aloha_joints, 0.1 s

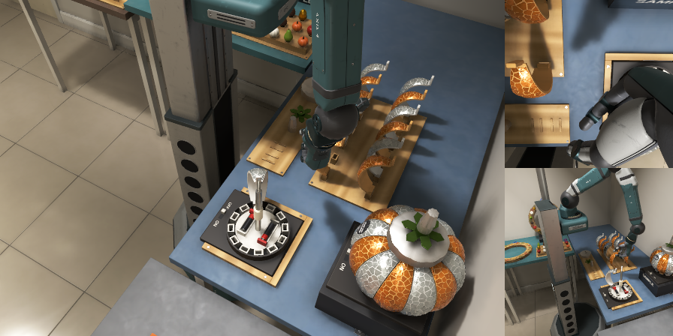R joints 47 50 113 41 3, 275 -208 219, -57 66 -49, 30 -39 -87, 7, tips 15 31 124, 16 62 126, 7 43 74. Torso joints 935. Base. Camera 419 -863 978, -23 56 -79, 92 38 0
[0.824, 0.876, 1.973, 0.708, 0.059, 0.08, 0.015, 0.031, 0.124, 0.016, 0.062, 0.126, 0.007, 0.043, 0.074, 0.935, 0.000, 0.000, 0.000]

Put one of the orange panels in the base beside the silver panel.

[0.811, 0.863, 1.995, 0.712, 0.501, 0.08, 0.015, 0.031, 0.124, 0.015, 0.062, 0.125, 0.007, 0.044, 0.074, 0.935, 0.000, 0.000, 0.000]
